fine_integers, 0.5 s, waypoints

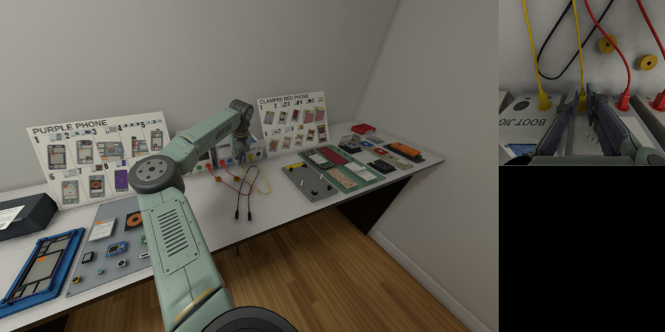R 876 52 876, 18 7 -98, -39 92 0, 16. Base. Camera 243 1 1319, 80 0 -61, 1 -100 0
87625,5169,87591,-5878,28872,540,1563,0,0,0

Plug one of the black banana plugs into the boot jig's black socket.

87250,5150,90082,-7092,28610,511,3608,-6,-4,-2
